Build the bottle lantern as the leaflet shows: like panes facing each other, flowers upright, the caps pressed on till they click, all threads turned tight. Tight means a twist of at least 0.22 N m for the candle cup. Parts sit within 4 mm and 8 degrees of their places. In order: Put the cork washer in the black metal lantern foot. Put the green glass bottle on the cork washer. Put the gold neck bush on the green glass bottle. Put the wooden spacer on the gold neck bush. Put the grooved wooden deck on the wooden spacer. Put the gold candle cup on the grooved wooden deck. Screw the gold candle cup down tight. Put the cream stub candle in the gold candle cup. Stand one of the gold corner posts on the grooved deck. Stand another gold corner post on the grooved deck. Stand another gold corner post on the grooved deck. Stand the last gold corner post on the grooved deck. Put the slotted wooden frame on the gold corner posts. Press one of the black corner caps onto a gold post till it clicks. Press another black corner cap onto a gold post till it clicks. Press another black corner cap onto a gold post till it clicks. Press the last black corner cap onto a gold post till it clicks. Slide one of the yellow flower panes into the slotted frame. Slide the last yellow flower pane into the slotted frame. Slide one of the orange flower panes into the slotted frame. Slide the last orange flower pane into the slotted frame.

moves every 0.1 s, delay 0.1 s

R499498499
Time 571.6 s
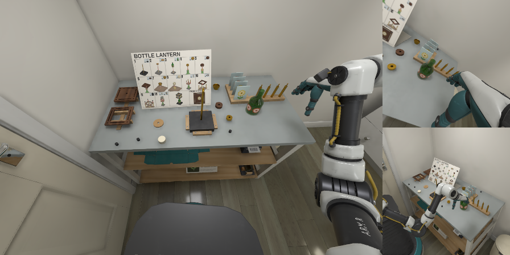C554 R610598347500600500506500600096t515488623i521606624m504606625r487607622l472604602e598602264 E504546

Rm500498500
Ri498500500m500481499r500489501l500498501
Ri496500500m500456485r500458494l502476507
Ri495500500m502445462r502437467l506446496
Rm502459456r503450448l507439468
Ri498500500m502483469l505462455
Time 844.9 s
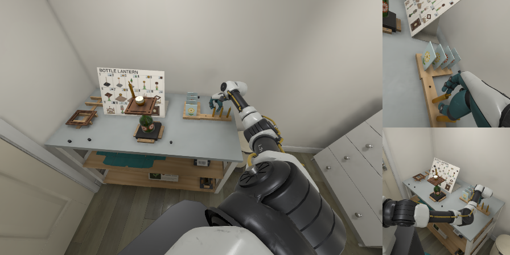C550 R546652417500600500433500575027t515526624i524568625m506568625r490540566l478539559e568596320 E459546

R500507498
hold
hold
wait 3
Rt500505500i500495500m500496500
hold
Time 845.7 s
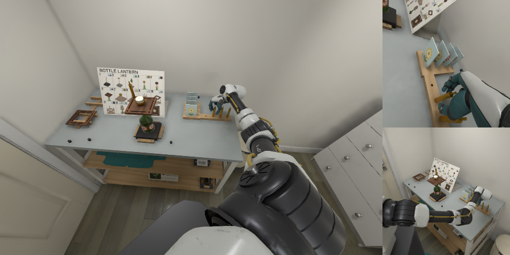C550 R546655417500600500433500575027t515526624i524568625m506568625r490540566l478539559e566598320 E459546

Rt500505500i500494500m500496500
Rt500504500i500494500m500496500
Rt500503500i500494500m500496500
Rt500503500i500494500m500495500
Rt500504500i500494500m500495500
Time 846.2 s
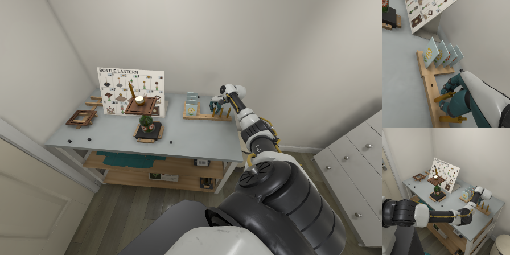C550 R546655417500600500433500575013t515532624i524559626m506562625r490540566l478539559e566598320 E459546

Ri500494500m500495500
Rt500499500i500499499m500495500
Rt500502500i499496499m500499500
Rt501507498i499495498m500499499r500500499
Ri499496499m500500499r500500497l501500497
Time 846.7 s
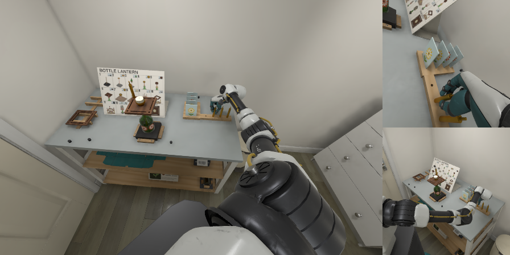C550 R546655417500600500433500575008t515532625i524555626m506556626r490540566l478539559e566598320 E459546

hold
Rm500498499r500500497
R500495498i499496499r500500497l500501498
R500490498
R500484498r500501498l500501498
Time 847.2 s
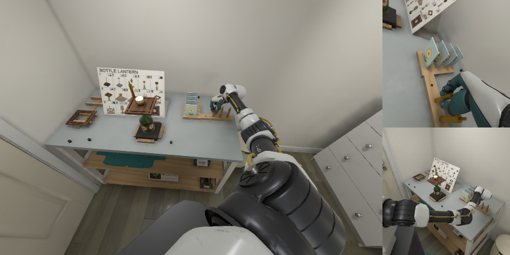C550 R546655417500600500433500575006t515535624i524555626m506557625r490540562l479539556e566598320 E459546

R500482497
R500484497r500501499
R500489498t500506498r500501499l500500499
R500492499
Ri499495498r500501499
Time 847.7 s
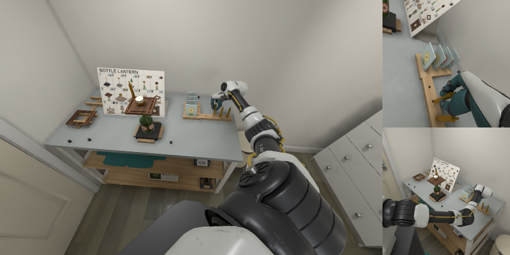C550 R546649417500600501433500575006t515535624i524554626m506557625r490541560l479541554e569596320 E459546

Rm500497498
R499498498t501507498
Rr499500499
R498496497m500497499l500501499
R489489495500502500500
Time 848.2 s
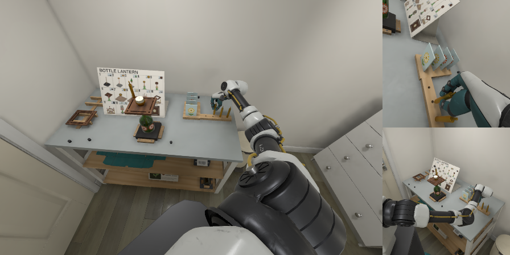C550 R546649417500600500433500575005t515535624i525553626m506557625r490542559l478540553e569596320 E459546

R478480493500505500500
R466471491501509500500
R459465489501511500500
R454463488501512501500
R453464488500512501500
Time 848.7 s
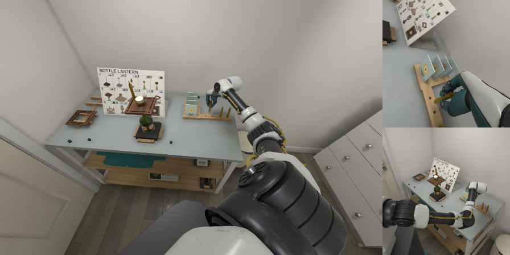C550 R537641415501600501440500580005t515535624i525554626m506557625r489542558l478541552e571598318 E459546

R453464489500512501500
R453465489500512501500
R453466489501512500500
R452467488501512500500
R451467488501512500500
